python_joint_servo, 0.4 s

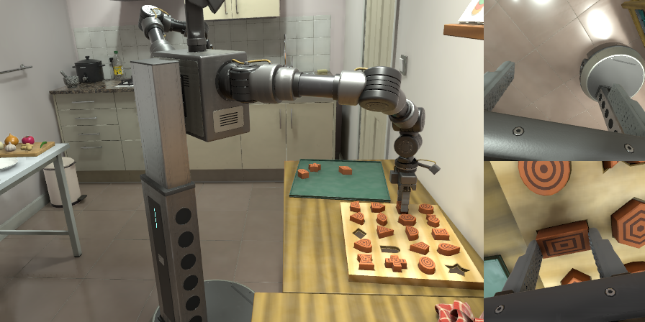R joints 93 64 -125 85 -57 4 -23, 457 -561 826, 0 0 -100, -71 -70 0, 54. L joints -12 123 7 118 -68 25 129, 371 517 1097, 0 0 -100, 0 -100 0, 110. Torso joints 758. Base. Camera -652 -1256 1433, 53 78 -34, 81 -58 -5
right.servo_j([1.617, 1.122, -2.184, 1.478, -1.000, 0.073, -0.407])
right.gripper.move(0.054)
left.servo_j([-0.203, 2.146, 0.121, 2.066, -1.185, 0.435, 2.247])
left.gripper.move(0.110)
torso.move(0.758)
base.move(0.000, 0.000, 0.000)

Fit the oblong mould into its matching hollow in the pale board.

right.servo_j([1.612, 1.123, -2.183, 1.480, -0.995, 0.069, -0.407])
right.gripper.move(0.044)
